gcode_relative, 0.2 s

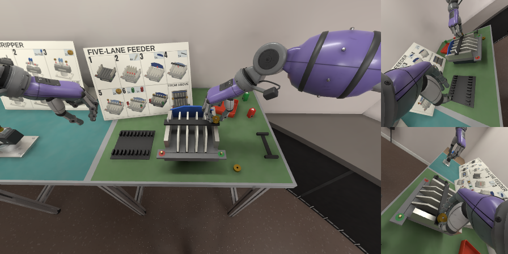R 498 -87 148, 0 -1 -100, 16 99 -1, 17, tips 13 30 124, 24 63 125, 6 61 125, -10 40 61. L 450 305 197, 0 0 -100, -64 77 0, 16, tips 15 -32 124, 24 -62 125, 6 -62 125, -10 -41 65. Base. Head 0 50. Camera 158 0 503, 64 0 -76, 0 -100 0

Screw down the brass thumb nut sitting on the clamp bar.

T1 G91 G1 X-0.1 Y0.0 Z-0.9 A0.2 B0.4 C-16.3 S2.3
T1 M100 (ring) 0.0 0.0 -2.5
T2 G91 G1 X0.0 Y0.0 Z0.0 A0.0 B0.0 C0.0 S15.9
